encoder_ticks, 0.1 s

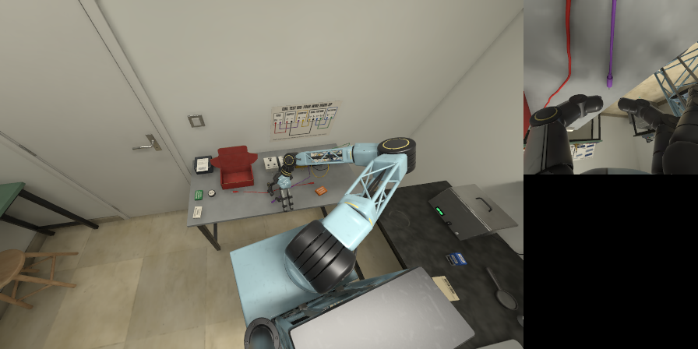R joints 70 86 58 114 117 -55 8, 494 -76 53, -26 46 -85, -94 -32 11, 22, tips 0 -24 158, 30 125 157, 0 22 160, -30 125 157. Torso joints 683. Camera 10 178 1026, 56 -20 -80, -34 -94 0
2845,3031,2704,3350,3377,1417,2144,22,0,-24,158,30,125,157,0,22,160,-30,125,157,683

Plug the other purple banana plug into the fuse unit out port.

2845,3031,2703,3350,3375,1418,2145,23,0,-25,158,30,125,157,0,21,160,-30,124,157,683
